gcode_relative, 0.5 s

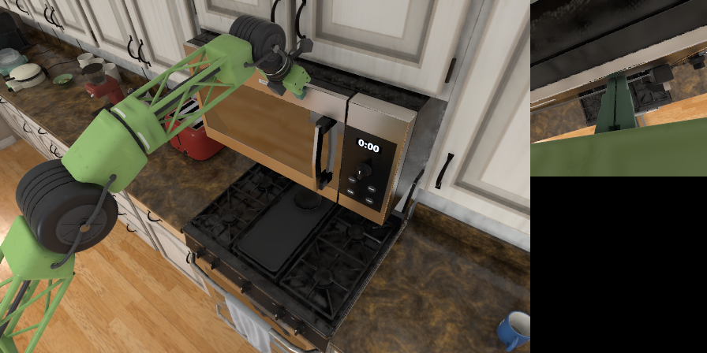R 1128 -315 722, 54 -16 -83, -28 -96 0, 0. Base. Camera 428 -650 1231, 57 40 -72, 49 -87 -8

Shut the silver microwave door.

G91 G1 X-10.8 Y2.4 Z-0.5 A0.0 B0.0 C0.0 S5.0
M100 (base) 0.1 0.0 0.0
